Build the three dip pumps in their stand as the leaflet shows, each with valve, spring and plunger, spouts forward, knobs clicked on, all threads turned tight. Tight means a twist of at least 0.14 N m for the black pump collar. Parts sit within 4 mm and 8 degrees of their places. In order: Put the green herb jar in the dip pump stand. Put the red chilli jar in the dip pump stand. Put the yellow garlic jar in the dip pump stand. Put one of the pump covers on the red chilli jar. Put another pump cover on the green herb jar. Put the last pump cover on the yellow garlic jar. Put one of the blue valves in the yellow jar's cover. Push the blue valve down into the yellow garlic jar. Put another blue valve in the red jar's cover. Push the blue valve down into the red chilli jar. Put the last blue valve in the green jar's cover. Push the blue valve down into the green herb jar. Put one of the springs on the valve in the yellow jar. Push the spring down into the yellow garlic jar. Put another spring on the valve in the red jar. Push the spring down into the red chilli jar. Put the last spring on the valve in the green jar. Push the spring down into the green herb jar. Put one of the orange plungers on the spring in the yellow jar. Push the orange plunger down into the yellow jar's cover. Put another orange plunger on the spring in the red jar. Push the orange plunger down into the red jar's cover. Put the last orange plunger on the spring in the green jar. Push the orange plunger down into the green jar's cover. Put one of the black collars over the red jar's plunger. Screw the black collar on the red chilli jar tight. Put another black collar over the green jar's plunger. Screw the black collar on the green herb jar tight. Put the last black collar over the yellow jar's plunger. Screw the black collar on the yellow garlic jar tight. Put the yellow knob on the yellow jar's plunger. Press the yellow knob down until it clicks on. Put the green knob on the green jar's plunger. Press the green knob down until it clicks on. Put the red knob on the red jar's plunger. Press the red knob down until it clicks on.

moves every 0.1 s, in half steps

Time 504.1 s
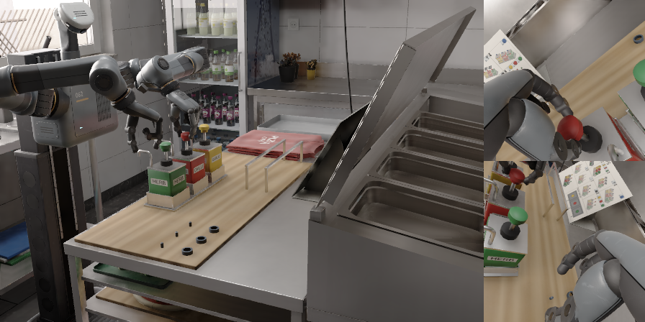C518 R432602604497600498588504547028t516516624i526577625m506544575r487540567e326560602 L453610669502600502411501546016t517476624i525432625m506455563r486457557e457566767

L498504501
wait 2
Lt501495499i500505499
Lt500501500i500501500
Li500499500
Lt500501500i500498500
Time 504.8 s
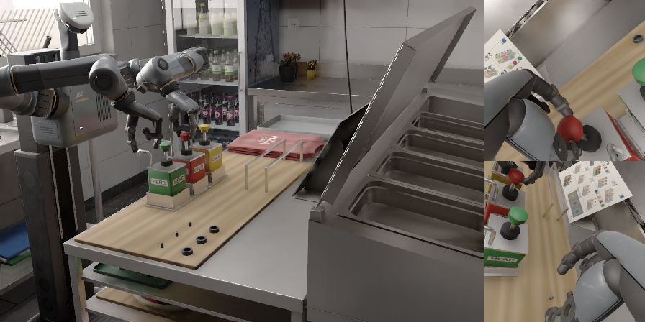C518 R432602604497600498588504547028t516516624i526577625m506544575r487540567e326560602 L453610669502600502411501546019t517478624i526431625m506455563r486457557e457566767

Lt500502500i500497500
Lt500503500i500497500
Lt500507500i500494500m500501504r500501504
L500500500t500505500m500502507r500501505
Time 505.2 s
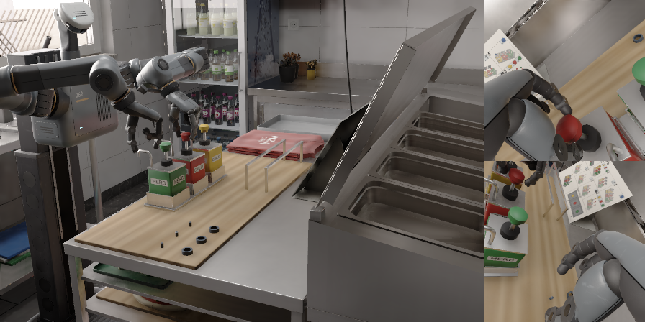C518 R432602604497600498588504547028t516516624i526577625m506544575r487540567e326560602 L453611669502600502411501546025t517482624i526426625m506456565r487458559e457566767

Lm500502508r500501505
Li500498500m500500507r500501505
Lm500499505r500501505
Lr500501504
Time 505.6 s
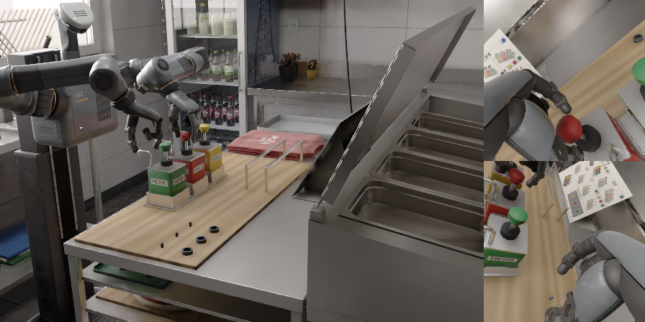C518 R432602604497600498588504547028t516516624i526577625m506544575r487540567e326560602 L453611669502600502411501546028t517484624i526423625m506456573r487459565e457566767

hold
Lm500500501
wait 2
L500492500
L500480500
L499472503
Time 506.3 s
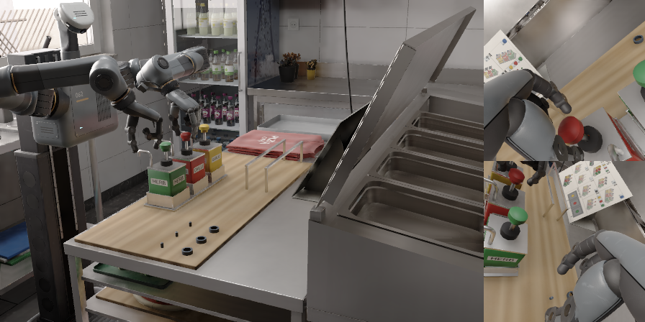C518 R432602604497600498588504547028t516516624i526577625m506544575r487540567e326560602 L453609669502600502411501546028t517484624i526423625m506456575r487459566e456566767

L494472506e496480505
L485476511
L478486517498500501500
L475494521
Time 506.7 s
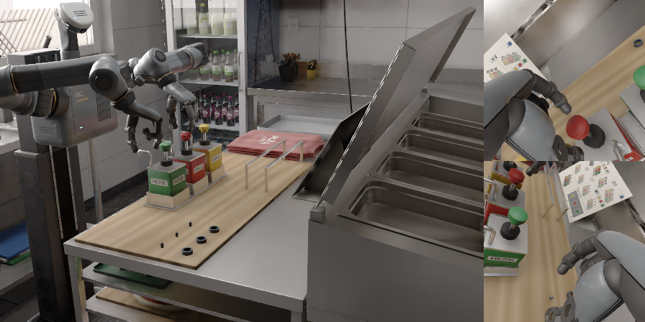C518 R432602604497600498588504547028t516516624i526577625m506544575r487540567e326560602 L450604671501600501411501546028t517484624i526423625m506456575r487459566e456563769

L478498522498500501500
L484498516
L492500507499500503500
hold
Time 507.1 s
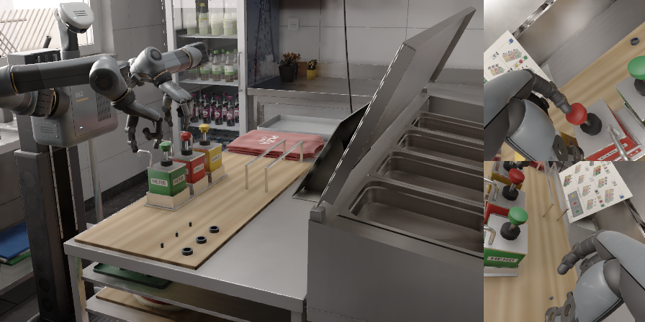C518 R432602605497600498588504547028t516516624i526577625m506544575r487540567e326560602 L447604674501600500411500546028t517484624i526423625m506456575r487459566e456563772

L499500498
hold
L498504501
L497510499
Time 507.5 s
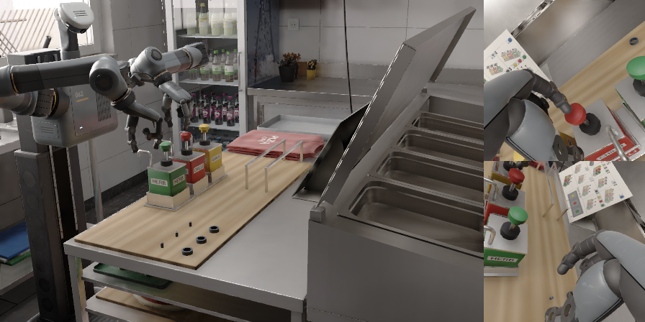C518 R432602604497600498588504547028t516516624i526577625m506544575r487540567e326560602 L446604674500600500411500545028t517484624i526423625m506456575r487459566e456563772

L498516497
L499518498
L498518501
L499524505
